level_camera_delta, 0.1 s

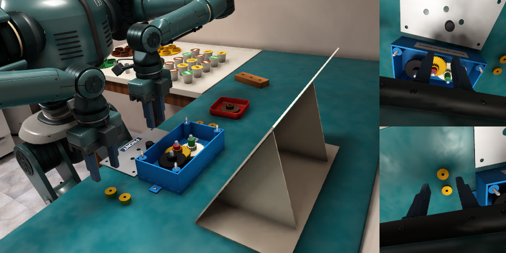R -216 410 568, -1 100 1, 54 0 84, 46. L -113 375 720, 1 100 -1, 55 0 84, 31. Base. Camera 487, -3 49 87, 100 7 0

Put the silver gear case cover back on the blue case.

R500500500 L473513523501500500511 B500500500
